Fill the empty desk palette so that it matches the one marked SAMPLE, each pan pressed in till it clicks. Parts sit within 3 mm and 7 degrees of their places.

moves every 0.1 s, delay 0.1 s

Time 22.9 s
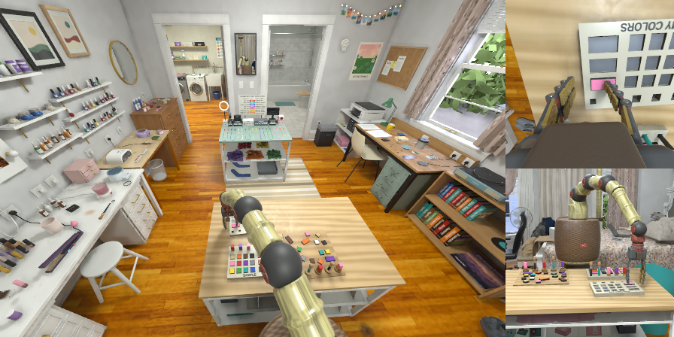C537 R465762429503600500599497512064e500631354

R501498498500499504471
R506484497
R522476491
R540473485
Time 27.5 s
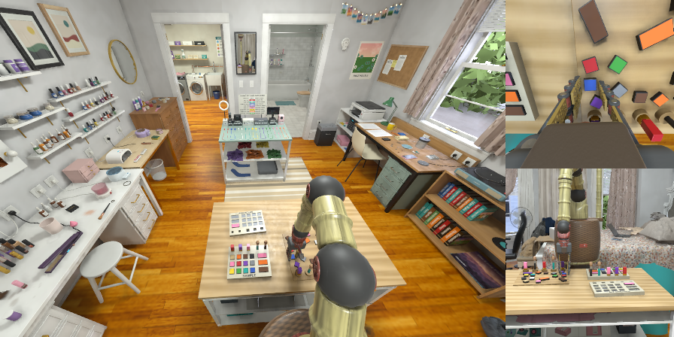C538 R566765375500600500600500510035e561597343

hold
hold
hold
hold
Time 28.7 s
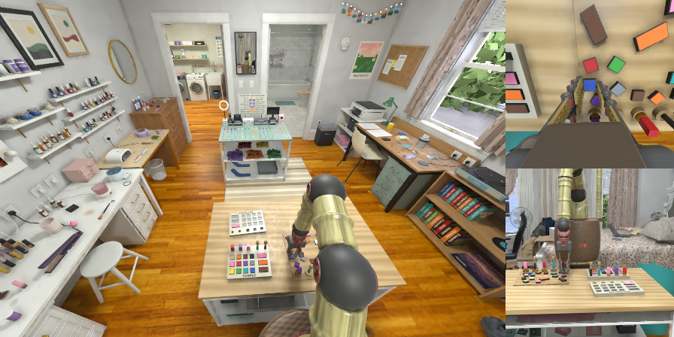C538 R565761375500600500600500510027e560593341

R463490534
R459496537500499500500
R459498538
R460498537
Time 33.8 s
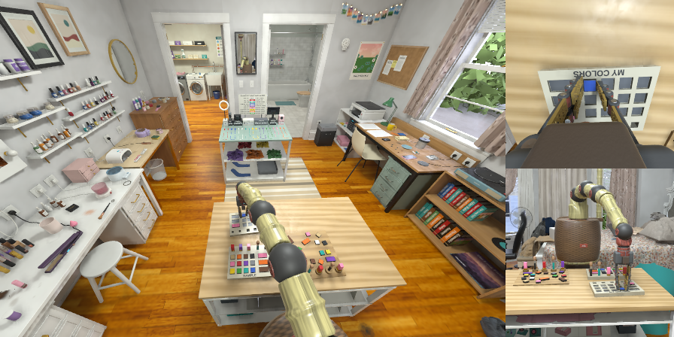C538 R487763451500600500599500514033e515646361

R502491498
R507488498
R516489500
R519501499
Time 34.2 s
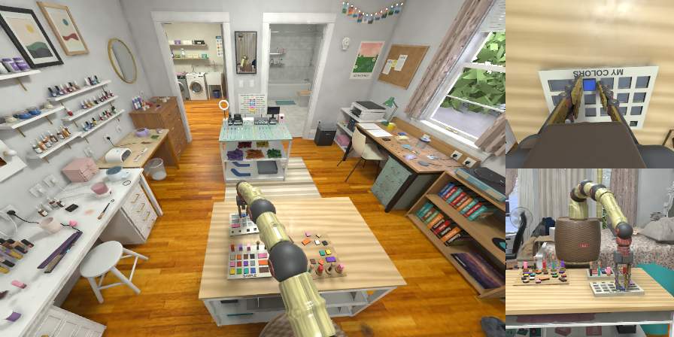C538 R487762449500600500599500514034e516643360

R512513499
R504517498
R502515498
hold
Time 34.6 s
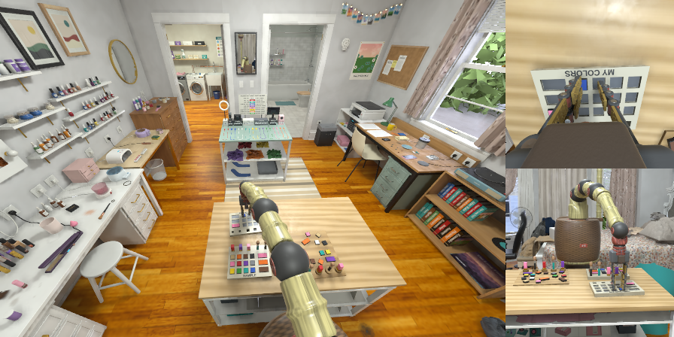C538 R491762452499600500599501514034e518644362

hold
hold
R505499498
R510485496500501497500
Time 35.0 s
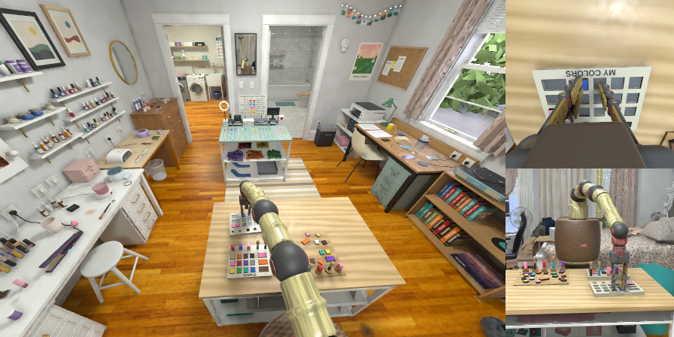C537 R491762453498600500599502514034e518646364

R526478491500505497500
R541474485501509499500
R552481480501511500500
R553490480500511500500
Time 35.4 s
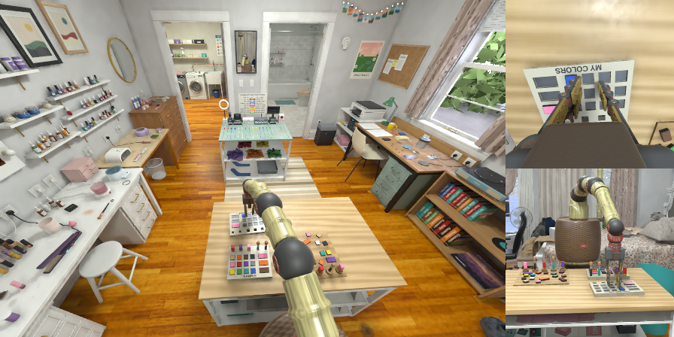C538 R501756447500600500600500508034e523631359

R552498482499511499500
R552500484499511499500
R553499484500512499500
R553498482500512500500
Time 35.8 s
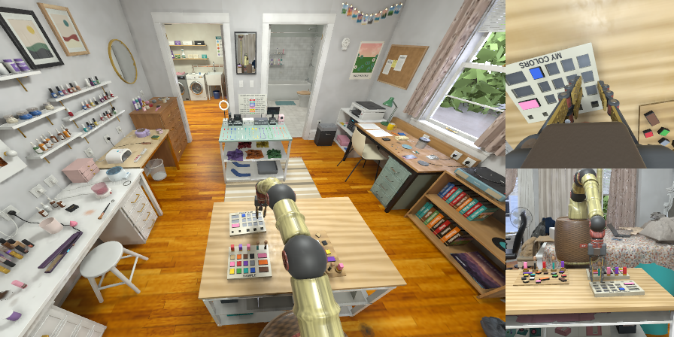C538 R521755441500600500600500492034e533620359

R553497481500511500500
R553497481499511500500
R552498483499511499500
R551499483500511499500
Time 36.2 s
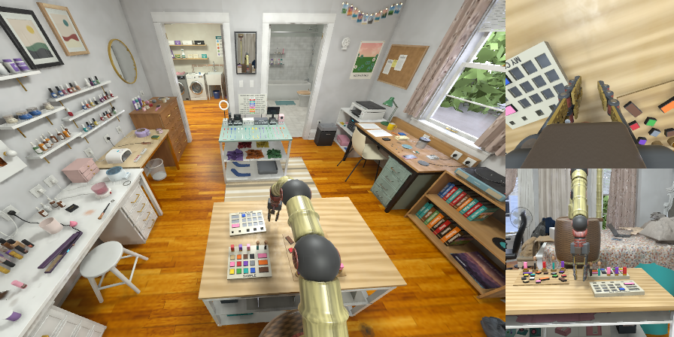C538 R543754434499600500597501476034e545613357

R551499483500511499500
R552498482500512500500
R552497482500512500500
R552498481499511499500
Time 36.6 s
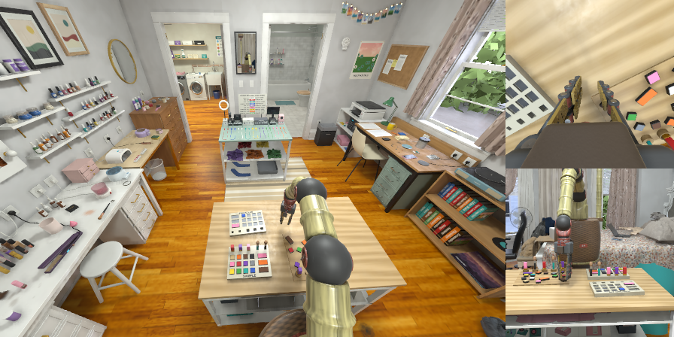C538 R564755428500600500592501460034e558610354

R551497483500511499500
R551498483500511499500
R551499482500511499500
R551498482499511499500
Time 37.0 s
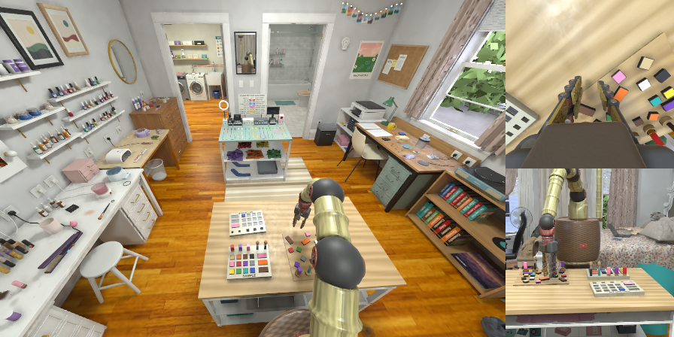C538 R582754422499600500585501448034e570608351

R551498482500512500500
R550498483500512500500
R545501484500511499500
R537502487500510499500
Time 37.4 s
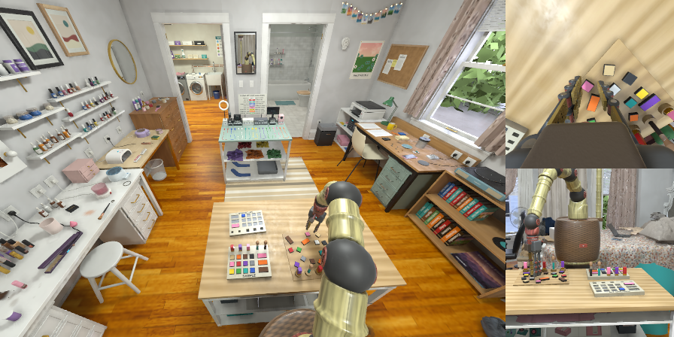C538 R606755415499600500574501433034e582608347

R522505491500507499500
R508505496
hold
hold
